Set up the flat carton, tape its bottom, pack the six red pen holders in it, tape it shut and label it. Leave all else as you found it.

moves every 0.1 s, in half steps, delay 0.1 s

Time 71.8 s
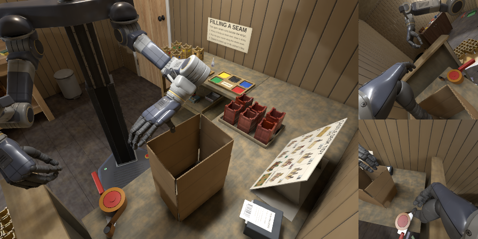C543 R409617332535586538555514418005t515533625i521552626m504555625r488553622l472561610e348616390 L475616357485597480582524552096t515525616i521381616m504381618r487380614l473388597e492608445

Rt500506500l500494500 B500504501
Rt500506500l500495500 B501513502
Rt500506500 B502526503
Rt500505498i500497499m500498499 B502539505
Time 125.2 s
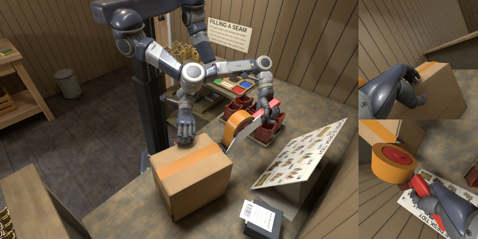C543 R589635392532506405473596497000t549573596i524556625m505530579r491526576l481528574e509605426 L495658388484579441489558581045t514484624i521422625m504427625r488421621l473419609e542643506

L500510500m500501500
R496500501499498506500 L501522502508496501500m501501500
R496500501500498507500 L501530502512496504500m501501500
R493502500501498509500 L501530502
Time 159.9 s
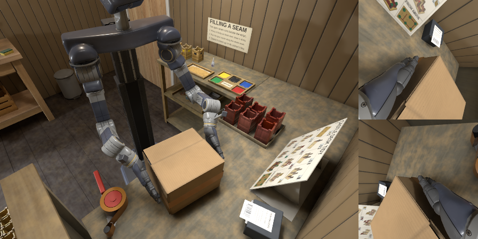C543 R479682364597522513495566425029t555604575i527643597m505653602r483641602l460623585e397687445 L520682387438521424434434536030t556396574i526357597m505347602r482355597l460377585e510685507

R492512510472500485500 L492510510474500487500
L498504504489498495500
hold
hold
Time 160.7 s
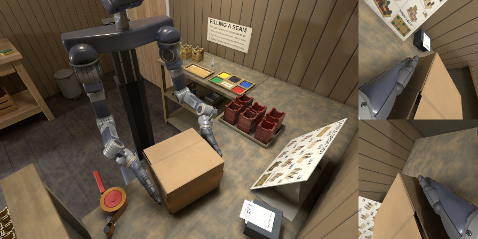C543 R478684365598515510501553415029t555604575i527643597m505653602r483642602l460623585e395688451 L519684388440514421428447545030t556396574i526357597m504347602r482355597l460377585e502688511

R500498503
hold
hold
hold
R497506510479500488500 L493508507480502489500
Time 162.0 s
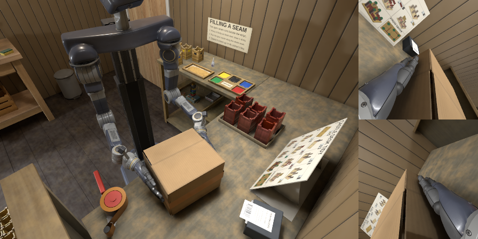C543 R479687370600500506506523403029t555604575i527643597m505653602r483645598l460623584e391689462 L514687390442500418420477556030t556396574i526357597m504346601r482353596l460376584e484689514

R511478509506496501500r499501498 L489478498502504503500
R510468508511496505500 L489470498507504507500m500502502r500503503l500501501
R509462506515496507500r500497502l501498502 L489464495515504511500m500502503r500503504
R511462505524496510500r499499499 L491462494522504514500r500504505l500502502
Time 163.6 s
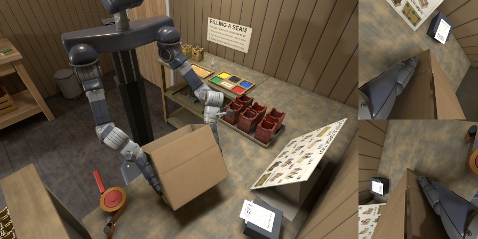C543 R484672363590536524479585452030t555604575i527643597m504654601r482646594l460625583e408673419 L518672382434536434448415505030t556396574i526357598m504346602r482354596l460377584e533668486

R516512489539500517500l501493507 L499510481532500524500
R516518489539500517500m500496505r501497504 L499516481533498526500r501506506l500501503e513454449
R516524489538500515500 L499522481534498525500i501498497r501506507
R516528489536502516500r500497504l500493507 L497526482532498524500l500503504
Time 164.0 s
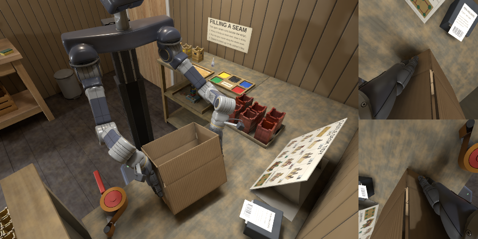C543 R486676359584542535465591476029t555604575i527643597m505653602r483645596l461623584e414662409 L521677379429542444462410481030t556396574i527357598m504346601r483354596l460376584e536658475

R516532491535502515500r500497504l500493507 L497530482529498524500
R514530495530502511500m499497503r500497505 L497530485524498520500i500498496l500504505
R512528496523504508500l500493507 L492526489518498515500i500498496l499503504
R510522500515504504500m499498502l500493507 L491522491511496512500i500498495m499503503
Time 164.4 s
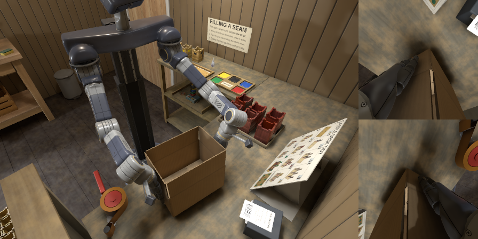C543 R487684356578544544454589494029t555604575i527643597m504653603r483645597l461622585e420650402 L522684377423544453473411463030t556396574i527357598m505346601r483355597l460377585e534651466

R505516504510504500500m499498502r500495506 L494516495506496508500i500497494r500507507l500506506
R500510503r500494506l500493507 L498506501i500497495l499503503
R494500499r500497503 L501498504i500500501r500506507
R487490499498504494500m500499500r500498501 L506488508494496502500i500502504m500501501r500505506
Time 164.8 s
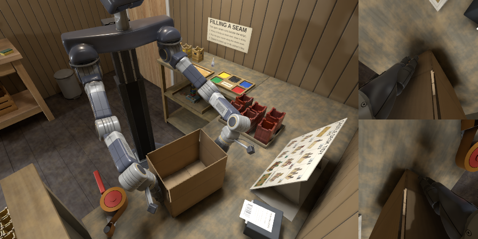C543 R487686356577543546453588497028t555604575i527643597m504651604r482643600l460620588e420647401 L523687377422543454475412460030t556396574i527354592m504349604r483357599l461379588e534650465

R482474498491504491500m500502498r500500499 L509474513488496496500m500498499r500504504l499500499
R480454502482504488500r500501498l499498502 L507452520480496489500m501498498r500502502l499499497
R480438509474502484500m501502498r500503497l499502499 L502436523474498487500l500496495
R481428515470502482500l500505495 L497426524469500483500m500498497r500495495e518520543
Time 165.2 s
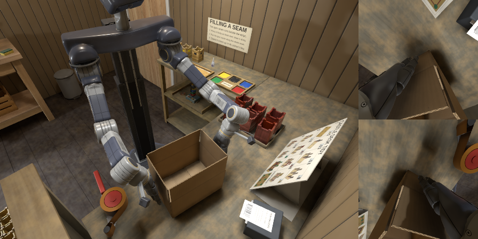C543 R483677355582542540461591486029t555604575i527643597m504653602r482643599l460617591e415656404 L525677380426541447469409472029t556396574i527357597m504348605r483360603l460381590e537655473

R481422515467500481500l500506494 L496422522466500480500m500497497r500495495l500496495e517516542
R476420512466500480500 L500422524465500481500r500496495e512516538
R471422508465500478500 L507422527465500481500e509514538
R460426501465500478500 L520426535465500481500m500499498
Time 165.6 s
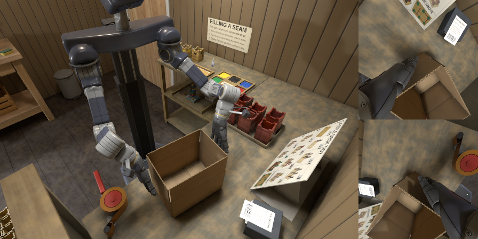C543 R479660357588538529474589463029t555604575i527643597m505653602r482645598l460623585e410663408 L525660385432537437455411496030t556396574i527357597m504346602r483356598l461379588e540659482

R449430497466498480500e466514504 L530430543465500481500m500500499
R443436491467500481500 L537436545467500481500m500501500
R443442489470500482500 L536442541471500483500
R454456490478498486500 L528456534478500489500
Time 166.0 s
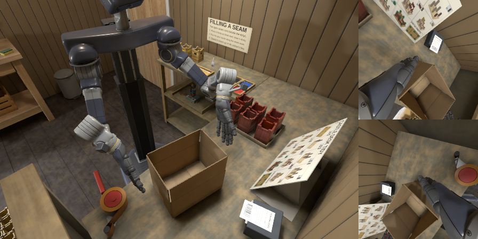C543 R467646355593531521487580442029t555604575i527643597m505653602r482645598l460623585e403666410 L533646394437530428443420516030t556396574i527357597m504347602r483356598l461379588e541662492

R468470493486500490500 L520470525484500491500
R485484496494500495500 L511486512
R494494499 L502496503
hold
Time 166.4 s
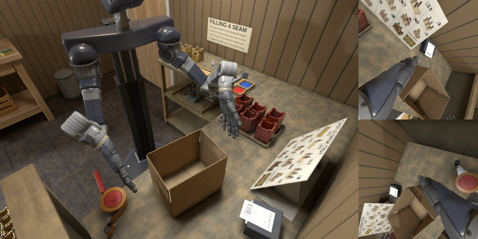C543 R463642354594528519490577436029t555604575i527643597m505653602r482645598l460623585e402667410 L536642397438528426439423522030t556396574i527357597m504347602r483356598l461379588e541663495

hold
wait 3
R498500501 L497500500
hold
R498500501
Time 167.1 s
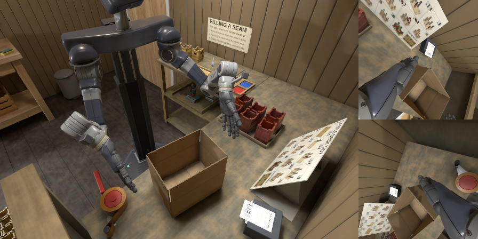C543 R463642354594528519490577437029t555604575i527643597m505653602r482645598l460623585e402667410 L536642397438528426440423522030t556396574i527357597m504347602r483356598l461379588e541663494

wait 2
Lt503502501i500502502m500500501l500501501
Lt518519512i499510510m500506507r500508508l500501500
Lt521547530i498521519m501521517r502545523l502519512
Lt501576544i497529522m502532520r505589506l510559509
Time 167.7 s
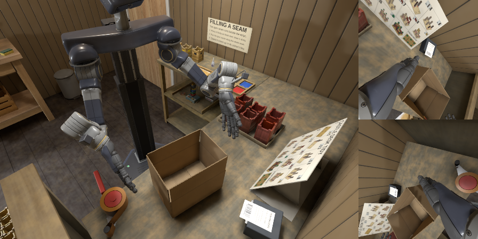C543 R463642354594528519490577437029t555604575i527643597m505653602r482645598l460623585e402667410 L536642396438528426440423522034t566405580i526362603m504350606r483360602l461382591e541663494

Lt458591540i498528518m502539516r507592467l517577482
Lt445573523r506559450l514558460
Lt455540507m500515503l511524463
Lt480520497l505503484
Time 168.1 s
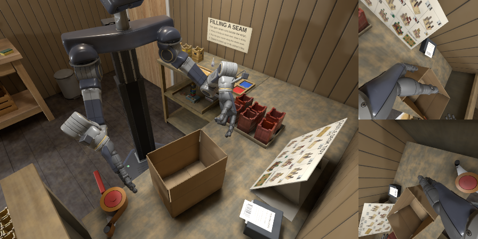C543 R463642354594528519490577437029t555604575i527643597m505653602r482645598l460623585e402667410 L536642396438528426440423522093t532500626i524393624m506391625r490459576l477461571e541663494

Lt491509497r500500494l502500494
Rt503498501i500499502 Lt494505498r500500496l501499496
Rt519482510i498491510m500494506r500498502 Lt495502499r500500498l500500498
Rt522453529i497482517m499483514r502490510l502497504 Lr500500499l500500498
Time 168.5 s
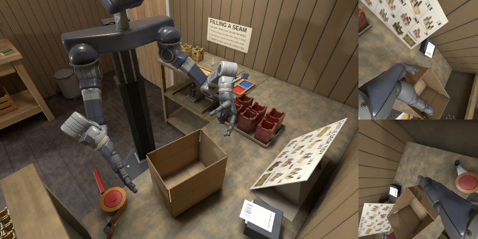C543 R463642354594528519490577437030t557603575i527643598m505653602r482645598l460623585e402667410 L536642396438528426440423522096t517512623i524394624m506393626r490460567l479461561e541663494

Rt502425544i495473521m499467520r503482515l505493508 Lr500500499l500500499
Rt459409541i496473517m499463517r504470519l509487513
Rt444426523m500476509r503478513l509486513
Rt452456506i499488505m500486504r502486507
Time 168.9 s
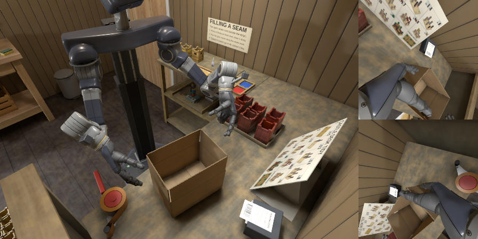C543 R463642354594528519490577437080t553520624i522613621m504617624r486621616l467614595e402667410 L536642396438528426440423522096t515512623i524394624m506393626r490460566l479461560e541663494

Rt479480497i500495502m500493501r501490504l503495504
Rt493491497l501498502
Rt495496499l502498502
Rl501499501
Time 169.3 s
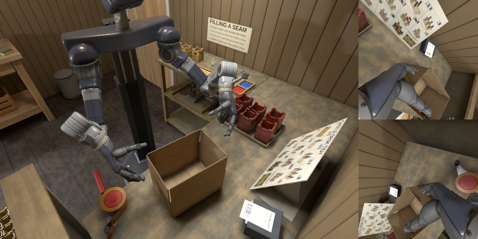C543 R463642354594528519490577437096t520490624i521606624m504607625r487608621l470606601e402667410 L536642396438528426440423522096t515512623i524394624m506393626r490460566l479461560e541663494

hold
hold
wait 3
L498496504t500496502i500502501m500501500
L498492504t500487502i500513502m500510500
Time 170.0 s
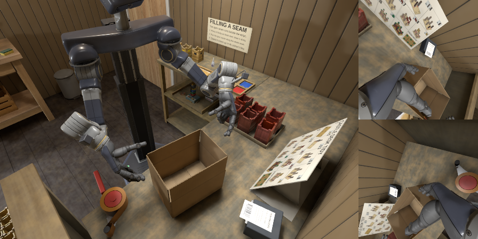C543 R463642354594528519490577437096t515488623i521606624m504607625r487607622l471605602e402667410 L536642397438528426440423522096t515511623i524394624m506393626r490460566l479461560e541663494

L498484501t500485501i500515501m500512500
L498474501t500488500i500512500m500511500
L498464501t500491499i500509499m500511499e518474490
L498454501t500488500i500512500m500512500e521468488
